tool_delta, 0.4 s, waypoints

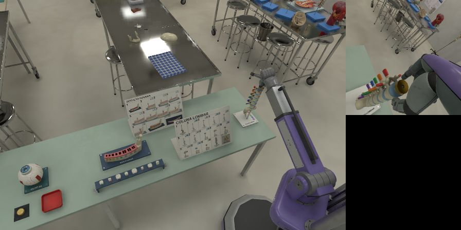R 641 1033 1136, 0 100 -1, 57 1 82, 22, tips 14 18 122, 16 77 123, 7 34 79, -8 30 70, -18 30 64. Base. Camera 1390, 2 76 65, 100 -3 0

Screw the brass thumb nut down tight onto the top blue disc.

R499501500499501399497t501501500i499497499m500501507r500501507l500502506 B500500500
